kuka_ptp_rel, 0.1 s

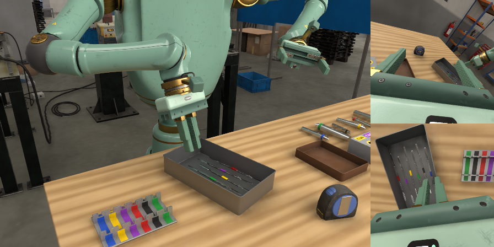R joints 65 35 -74 106 -158 95 15, 497 -114 960, 34 14 -93, 40 -92 1, 13. L joints 13 96 -56 143 100 46 134, 384 268 1090, 88 -45 -14, -41 -88 24, 110. Torso joints 394. Camera 1067 -336 1289, -86 31 -41, 34 94 0

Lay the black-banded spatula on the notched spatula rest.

R: PTP_REL {A1 1.21, A2 -1.60, A3 -2.83, A4 -2.13, A5 1.69, A6 -2.48, A7 0.77}
L: PTP_REL {A1 -0.05, A2 -0.06, A3 -0.06, A4 -0.01, A5 -0.08, A6 0.07, A7 -0.09}
